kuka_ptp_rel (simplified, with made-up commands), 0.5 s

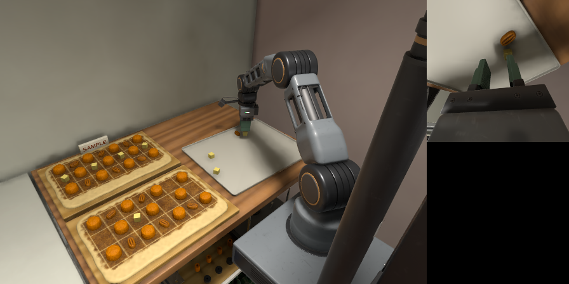R joints 26 45 79 0 57 -74, 550 -237 63, -1 0 -100, 75 -67 -1, 34. Torso joints 487. Base. Camera -134 545 670, 62 -55 -56, -66 -75 1

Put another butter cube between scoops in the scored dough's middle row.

PTP_REL {A1 1.57, A2 3.60, A3 -3.70, A4 -0.01, A5 0.11, A6 -1.38}
